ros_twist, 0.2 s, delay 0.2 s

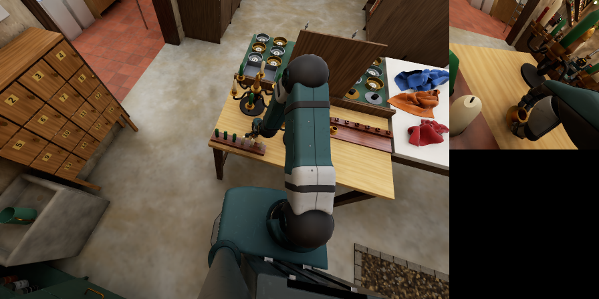R 544 103 30, 0 0 -100, 98 18 0, 32, tips 15 23 124, 24 70 125, 6 70 125. Base. Camera 1 184 886, 43 8 -90, 17 -98 0

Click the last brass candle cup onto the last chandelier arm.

twist: {linear: {x: 0.000, y: 0.000, z: 0.000}, angular: {x: 0.00, y: 0.00, z: 0.00}}
gripper: {position: 0.020}
thumb: {thumb_x: 0.000, thumb_y: 0.007, thumb_z: 0.000}
index: {index_x: 0.000, index_y: -0.016, index_z: 0.000}
middle: {middle_x: 0.000, middle_y: -0.014, middle_z: 0.000}
cmd_vel: {linear: {x: 0.000, y: 0.000}, angular: {z: 0.00}}
